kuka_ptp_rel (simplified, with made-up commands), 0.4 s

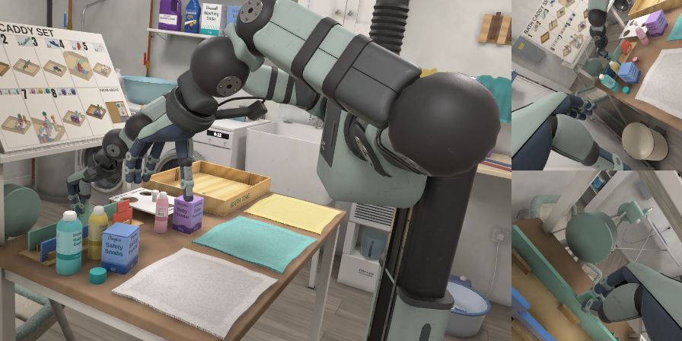R joints 105 -14 9 59 28 -12 24, 672 -123 72, 0 0 -100, 91 -42 0, 0, tips 13 33 105, 18 44 106, 3 44 105, -12 44 103. L joints 142 79 65 126 68 -17 -76, 409 277 284, 0 0 -100, -76 64 0, 81, tips 13 10 103, 18 -89 104, 3 -89 105, -11 -90 102. Torso joints 753. Base. Camera 309 889 480, -4 -97 -25, -99 1 12

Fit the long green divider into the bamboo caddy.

R: PTP_REL {A1 6.15, A2 0.61, A3 1.65, A4 6.43, A5 0.72, A6 0.17, A7 0.58}
